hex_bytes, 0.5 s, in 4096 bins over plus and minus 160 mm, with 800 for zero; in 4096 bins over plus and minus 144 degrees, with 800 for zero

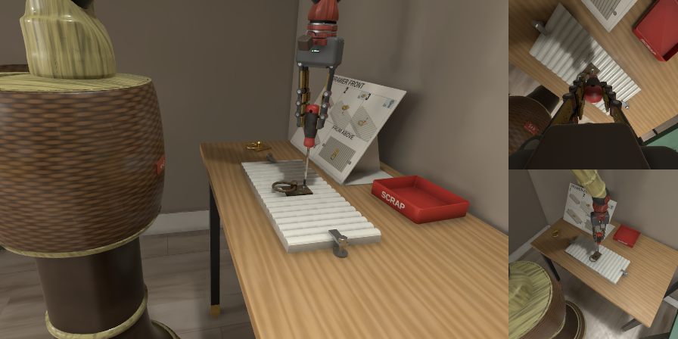R 143 168 758, -1 100 0, 87 0 -50, 31. Base. Camera 358, 2 37 93, 100 -4 0

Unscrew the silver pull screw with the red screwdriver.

7FA7E4800805802B6CFFC800800800
